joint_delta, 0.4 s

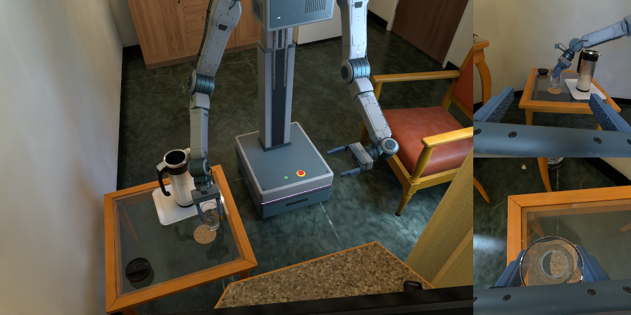R joints 3 27 56 -134 35 -28, 515 -523 556, 50 1 -87, 1 -100 -1, 68. L joints 24 -4 43 81 -88 67, 566 -11 728, -5 -99 -10, -100 5 0, 110. Torso joints 780. Camera 1348 -585 1692, -69 16 -70, 28 96 -6

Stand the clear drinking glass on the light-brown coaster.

R553485359448409616490 L500500500501499500500
